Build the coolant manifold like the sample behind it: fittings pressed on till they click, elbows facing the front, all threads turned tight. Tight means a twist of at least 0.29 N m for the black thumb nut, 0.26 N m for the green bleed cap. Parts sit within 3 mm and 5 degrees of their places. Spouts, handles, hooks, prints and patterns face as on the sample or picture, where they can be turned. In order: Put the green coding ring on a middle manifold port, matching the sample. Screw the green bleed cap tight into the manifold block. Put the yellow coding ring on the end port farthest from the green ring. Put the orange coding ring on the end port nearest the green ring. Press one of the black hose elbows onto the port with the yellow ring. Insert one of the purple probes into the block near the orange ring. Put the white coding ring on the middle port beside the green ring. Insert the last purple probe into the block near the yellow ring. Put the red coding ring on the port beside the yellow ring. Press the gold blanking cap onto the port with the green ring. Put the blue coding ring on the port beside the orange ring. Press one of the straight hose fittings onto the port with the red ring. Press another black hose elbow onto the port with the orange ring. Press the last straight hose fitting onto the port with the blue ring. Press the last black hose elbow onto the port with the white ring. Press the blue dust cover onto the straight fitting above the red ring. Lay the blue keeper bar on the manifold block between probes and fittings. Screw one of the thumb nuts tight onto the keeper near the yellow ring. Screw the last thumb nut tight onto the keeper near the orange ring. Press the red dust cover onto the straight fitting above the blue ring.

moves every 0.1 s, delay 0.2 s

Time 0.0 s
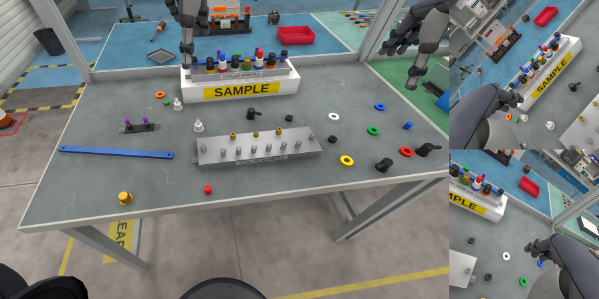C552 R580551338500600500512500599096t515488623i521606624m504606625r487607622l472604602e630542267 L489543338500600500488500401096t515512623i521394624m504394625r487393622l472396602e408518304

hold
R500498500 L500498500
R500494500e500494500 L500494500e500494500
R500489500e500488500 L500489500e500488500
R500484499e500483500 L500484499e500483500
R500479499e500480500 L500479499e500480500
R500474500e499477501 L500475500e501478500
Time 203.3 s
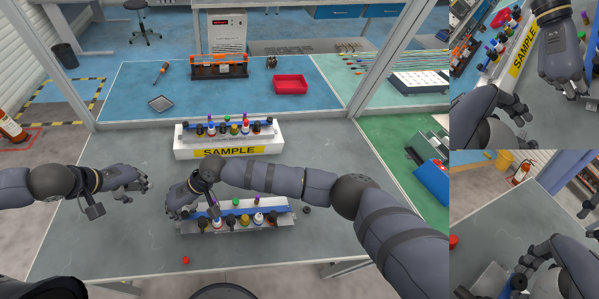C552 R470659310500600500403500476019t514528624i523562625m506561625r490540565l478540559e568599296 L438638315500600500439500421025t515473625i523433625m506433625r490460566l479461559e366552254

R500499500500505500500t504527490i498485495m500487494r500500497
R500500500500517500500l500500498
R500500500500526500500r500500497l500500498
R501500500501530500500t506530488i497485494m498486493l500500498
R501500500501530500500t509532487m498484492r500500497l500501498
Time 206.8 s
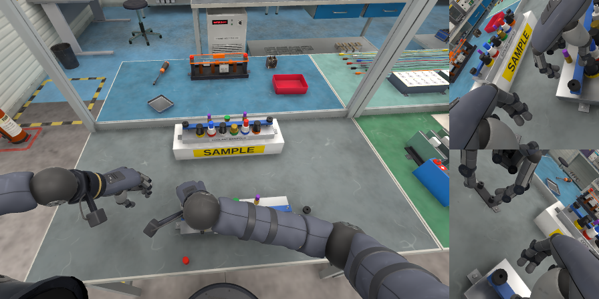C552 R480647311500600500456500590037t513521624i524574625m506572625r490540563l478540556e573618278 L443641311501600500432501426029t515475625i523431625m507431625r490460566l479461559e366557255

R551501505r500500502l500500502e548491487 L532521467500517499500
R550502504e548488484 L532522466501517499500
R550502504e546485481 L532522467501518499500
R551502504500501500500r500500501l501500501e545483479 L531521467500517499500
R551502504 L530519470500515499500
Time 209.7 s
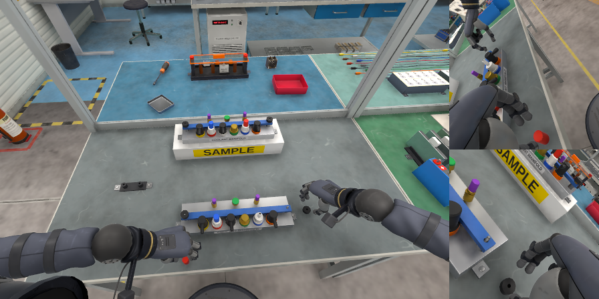C552 R572663321500600500457500590036t515521624i524573626m506572625r490540566l479540559e633588242 L473662280503600501404503474029t515475625i523431625m507431625r490460566l479461559e374590257

R500516499
R500515500e497505503
R500514500
R500511500
R499507499
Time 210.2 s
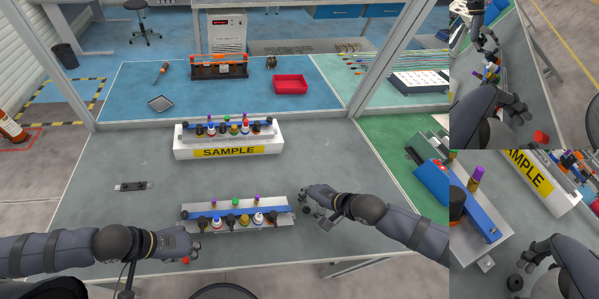C552 R572671321500600500457500590036t515521624i524573626m506572625r490540566l479540559e631591243 L473662280503600501404503474029t515475625i523431625m507431625r490460566l479461559e374590257

hold
R500500500
hold
Rt500503500i500495499m500497500
Rt500504500i500494499m500496500
Rt500504500i500494500m500496500
Rt500504500i500496500m500496500
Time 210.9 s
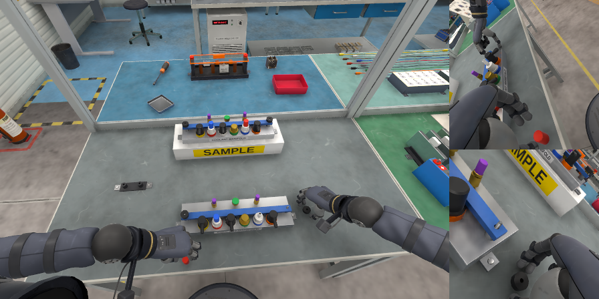C552 R572673320500600500457500590033t515522624i524570625m506571625r490540566l479540559e631592243 L473662280503600501404503474029t515475625i523431625m507431625r490460566l479461559e374590257

Rt500503500i500496500m500496500
Rt500503500i500495500m500496500
Rt500504500m500496500
Ri500496500m500496500
Rt500499500i500501500m500496500
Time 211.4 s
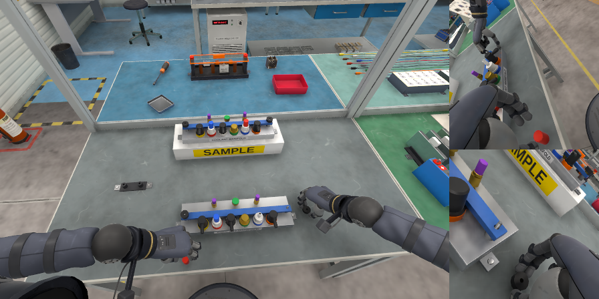C552 R572673320500600500457500590022t515527624i524563625m506564625r490540566l479540559e631592243 L473662280503600501404503474029t515475625i523431625m507431625r490460566l479461559e374590257

Rt501506499i499497499m500498499
Rt502518495i499492497m500494497r500500497l500500498
Rt503527491i498487496m500490495
R500498500t502520493i498490497m500491496r500500497l501500497
R500488500t501520494i498489497m499490496r500500497
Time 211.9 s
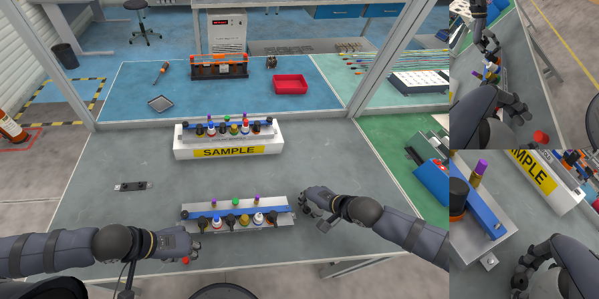C552 R572673320500600500457500590018t515529624i524561625m506562625r490540565l479540558e631592243 L473662280503600501404503474029t515475625i523431625m507431625r490460566l479461559e374590257

R498477500t501521493i498488496r500500497l501500498
R488468499500497500500m499489496r500500497l500500498
R477464497500494500500t502522493r500500497l500500498
R467471495500492500500t503523492m500489495l500500498
R461481494499490500500r500501497l500501498
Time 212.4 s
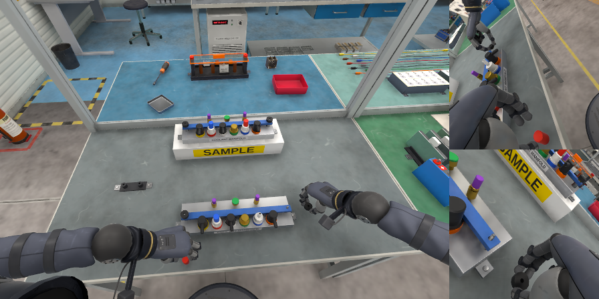C552 R568662320500600500454500589017t514530624i524561625m505562625r490540561l479540555e633588244 L473662280503600501404503474029t515475625i523431625m507431625r490460566l479461559e374590257

R466492495499491500500i498488496l500501498
R478499497500494500500
R490501499r499501498l500501498
hold
hold
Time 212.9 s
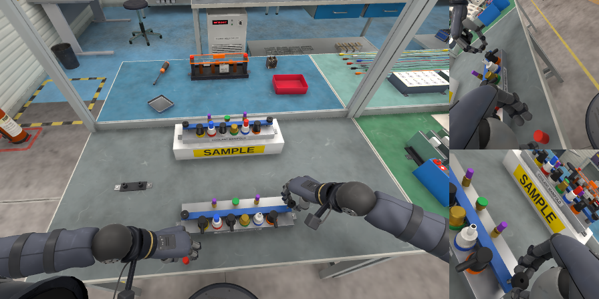C552 R553655317500600500442500582017t515530624i524561625m506562625r491541557l479541552e629592249 L473662280503600501404503474029t515475625i523431625m507431625r490460566l479461559e375590257

R500500500r500502499
R500501500
R499504500
R499507500
R499509499
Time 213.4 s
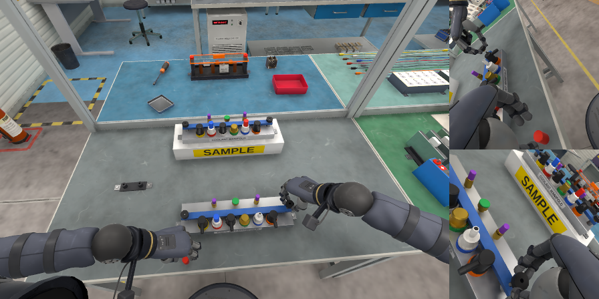C552 R552656317500600500442500582017t515530624i524561625m506562625r490543555l478542551e629592249 L473662280503600501404503474029t515475625i523431625m507431625r490460566l479461559e374590257

R500509499
hold
Rt503524491i498488495m500489495
Rt503527490i497486495m500487495
Rt504528489m500487494
R500501500500502500500i497486495
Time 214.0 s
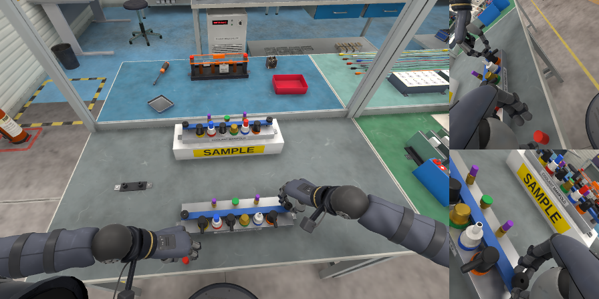C552 R552659317500600500442500582016t515530624i524560625m506562625r490543555l478542551e628594249 L473662280503600501404503474029t515475625i523431625m507431625r490460566l479461559e374590257

R500502500500516500500
R500502500499530500500e489521495
R500502500499537500500
R500502500500538499500
R500502500500539499500
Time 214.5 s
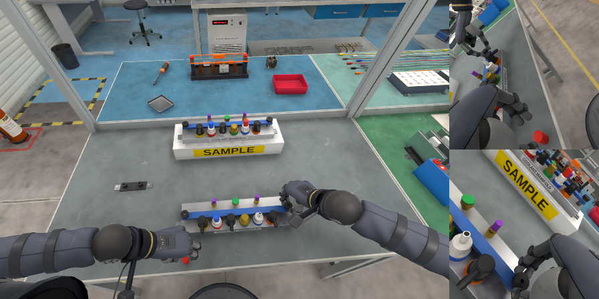C552 R552658318499600500476500597016t514530624i523560625m507562625r490543555l478542551e624601248 L473661280503600501404503474029t515475625i523431625m507431625r490460566l479461559e374590257

R500502500500536500500
R500501500500523500500e482516504
hold
hold
hold
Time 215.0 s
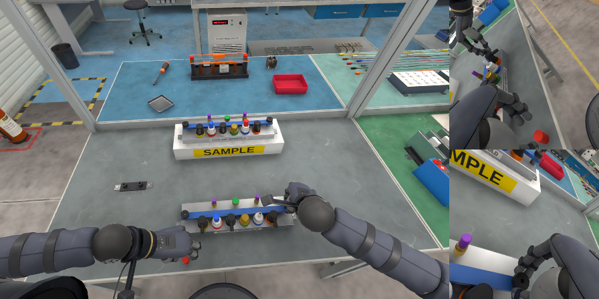C552 R552659318500600500524500597016t514530624i523560625m507562625r490543555l478542551e614612248 L473662280503600501404503474029t515475625i523431625m507431625r490460566l479461559e374590257

R500502499t503522493i498489496m499490496
R501503499t501508498i499496499m500496499
Rt500499500i500501500m500501500
Rt500498500i500502500m500502500
Rt500497500i500503500m500503500
Rt500496500i500504500m500504500
Rt501493500i500510500m500508500r500498504l500499504
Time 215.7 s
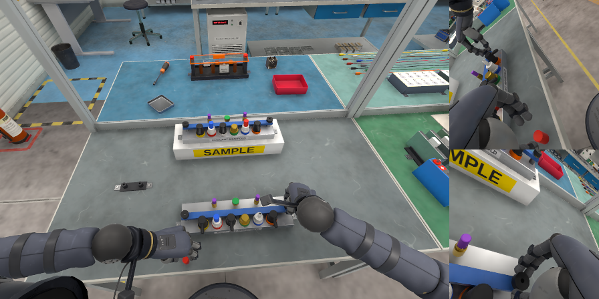C552 R552659317500600500524500597021t514527624i524563625m506565625r490543555l478542551e614612248 L473662280503600501404503474029t515475625i523431625m507431625r490460566l479461559e374590257

Rt501496500i500510500m500505500l500499503
Ri500505500r500498507l501498506
R497499505l500499503
R492499514r500500502
R492500520i500499500r500500502l500500502
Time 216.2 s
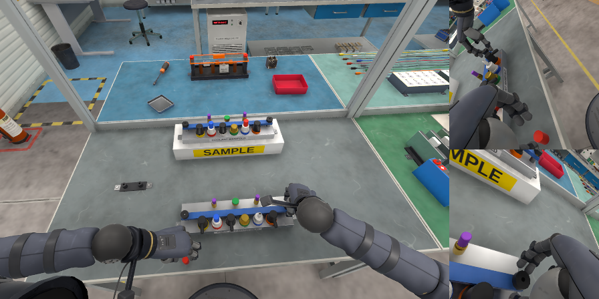C552 R552659318500600500524500597034t515522624i524572625m506571625r490541562l479539556e614613249 L473662280503600501404503474029t515475625i523431625m507431625r490460566l479461559e374590257

R497500522r500500502
R507500520t501505500r500499503
R517500514t501507500r500500502l501500502
R522500504t498508499
R522501491t494505499r500500501
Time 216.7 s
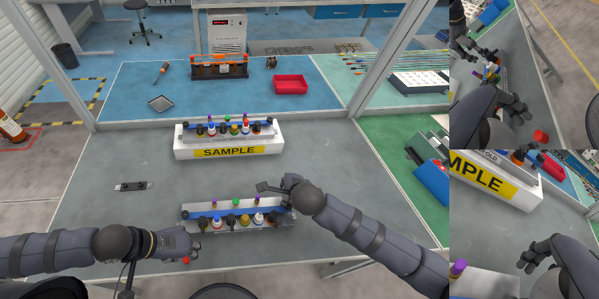C552 R552659328499600500524500597035t520521625i524571625m506571625r490540565l478539558e612613254 L474662280503600501404504474029t515475625i523431625m507431625r490460566l479461559e375590257

R514501482
R503501478t494496500
R492502480t496493501e502501494
R483501486t499492501
R481501496t501491502
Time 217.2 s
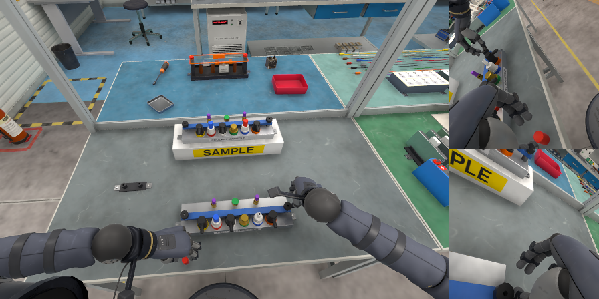C552 R556659321500600500525500597027t512529623i524571625m506571625r490540566l479539560e616610248 L473662280503600501404503474029t515475625i523431625m507431625r490460566l479461559e374590257

R480501506t505492502
R487500514t508497501
R495501520t509502501
R506501520t508506500
R517501514t505509500
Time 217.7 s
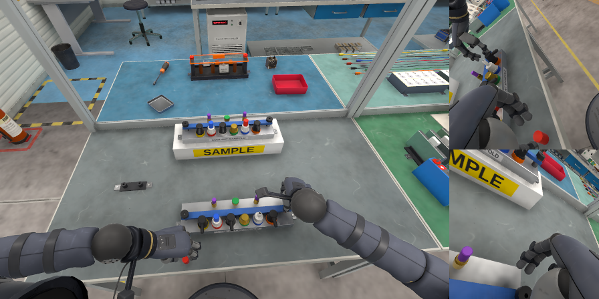C552 R550659325500600500524500597043t514514625i524571625m506571625r490540566l479539560e610614253 L473661280503600501404504474029t515475625i523431625m507431625r490460566l479461559e375590257

R522500504t501510499
R522500492t495508499
R514501482t493503499
R503502477t491498500
R492502479t493493501e502500493
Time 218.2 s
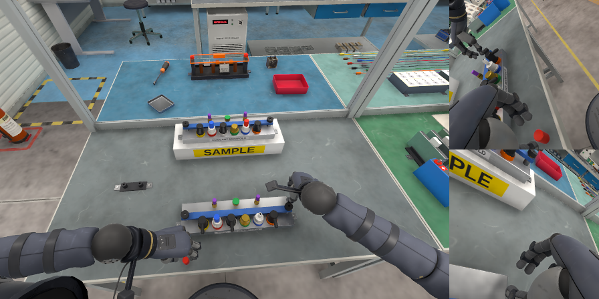C552 R558659325500600500525500597024t520532623i524571625m506571625r490540566l479539560e615610249 L473662280503600501404503474029t515475625i523431625m507431625r490460566l479461559e374589256

R483502485t496489502
R480501496t500488502
R479501505t505489502
R486501514t509494502
R495501520t510500501
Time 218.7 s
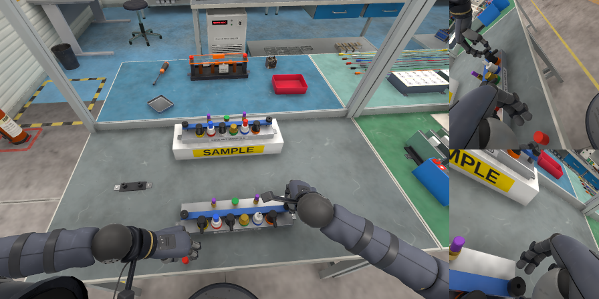C552 R551659321500600500524500597038t507518624i524571625m506571625r490540566l479539560e612613251 L473662280503600501404503474029t515475625i523431625m507431625r490460566l479461559e374590257

R506500519t508505500
R517501514t505509500
R521500504t501510499
R521500492t496510499
R515501482
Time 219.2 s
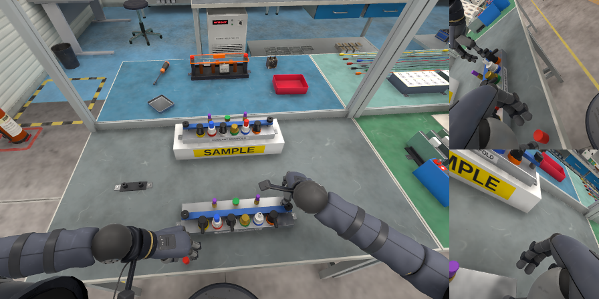C552 R555659328500600500525500597035t525522625i524571625m506571625r490540566l479539560e613612252 L473662280503600501404504474029t515475625i523431625m507431625r490460566l479461559e375590256

R505502477t491498500
R493503479t491492501e502501493
R482503485t494488502e494505501
R479501495t498486503
R478501505t504487503
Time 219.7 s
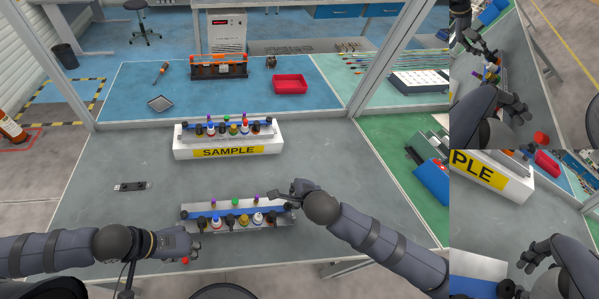C552 R555659320500600500525500597026t509531622i524571625m506571625r490540566l479539560e615611248 L473662280503600501404503474029t515475625i523431625m507431625r490460566l479461559e374590257

R485501513t509493502
R495501519t511499501
R506501519t510505500
R517501514t506509500
R521501504t502512499
